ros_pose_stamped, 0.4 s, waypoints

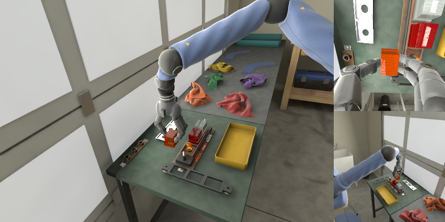R 821 -76 898, -2 0 -100, -99 -11 2, 38, tips 0 -30 176, 15 30 178, -15 30 178. Base. Camera 373 521 1465, 52 -68 -51, -82 -57 -9
pose: {position: {x: 0.8214, y: -0.0758, z: 0.8982}, orientation: {x: 0.746, y: -0.666, z: -0.007, w: 0.008}}
gripper: {position: 0.0378}
thumb: {thumb_x: 0.0000, thumb_y: -0.0304, thumb_z: 0.1759}
index: {index_x: 0.0152, index_y: 0.0299, index_z: 0.1779}
middle: {middle_x: -0.0152, middle_y: 0.0298, middle_z: 0.1778}
base: {forward: 0.0000, left: 0.0000, turn_left: 0.000}

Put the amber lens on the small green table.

pose: {position: {x: 0.8396, y: -0.0732, z: 0.8499}, orientation: {x: 0.746, y: -0.666, z: -0.003, w: 0.004}}
gripper: {position: 0.0230}
thumb: {thumb_x: 0.0000, thumb_y: -0.0172, thumb_z: 0.1718}
index: {index_x: 0.0152, index_y: 0.0195, index_z: 0.1753}
middle: {middle_x: -0.0152, middle_y: 0.0190, middle_z: 0.1749}
